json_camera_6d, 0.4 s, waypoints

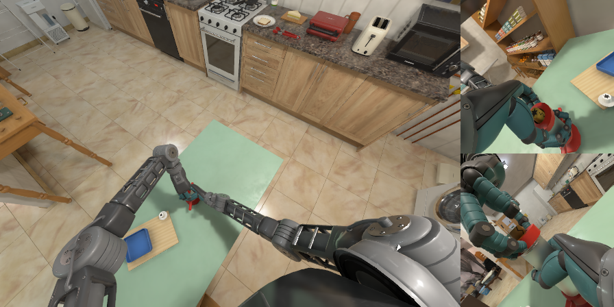R -258 225 804, -92 38 3, -33 -84 42, 0, tips 16 41 121, 21 58 121, 5 49 122, -12 57 118. L -220 175 743, 1 44 90, -46 -80 39, 51, tips 15 -14 124, 25 -81 125, 6 -80 125, -10 -40 59. Base. Camera 1740, 0 -44 -90
{"right": {"position": [-0.258, 0.225, 0.804], "rotation": [-0.188, -0.379, -0.906, -0.331, -0.844, 0.422], "gripper": 0.000, "thumb": [0.016, 0.041, 0.121], "index": [0.021, 0.058, 0.121], "middle": [0.005, 0.049, 0.122], "ring": [-0.012, 0.057, 0.118]}, "left": {"position": [-0.220, 0.175, 0.743], "rotation": [-0.887, 0.419, -0.196, -0.462, -0.796, 0.390], "gripper": 0.051, "thumb": [0.015, -0.014, 0.124], "index": [0.025, -0.081, 0.125], "middle": [0.006, -0.080, 0.125], "ring": [-0.010, -0.040, 0.059]}, "base": [0.000, 0.000, 0.000]}

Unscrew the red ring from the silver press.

{"right": {"position": [-0.258, 0.225, 0.804], "rotation": [-0.202, -0.373, -0.906, -0.333, -0.844, 0.421], "gripper": 0.000, "thumb": [0.018, 0.063, 0.112], "index": [0.021, 0.050, 0.119], "middle": [0.005, 0.044, 0.120], "ring": [-0.012, 0.055, 0.118]}, "left": {"position": [-0.222, 0.173, 0.744], "rotation": [-0.455, 0.803, -0.384, -0.890, -0.409, 0.200], "gripper": 0.036, "thumb": [0.018, -0.054, 0.113], "index": [0.022, -0.059, 0.121], "middle": [0.006, -0.060, 0.120], "ring": [-0.010, -0.042, 0.057]}, "base": [0.000, 0.000, 0.000]}
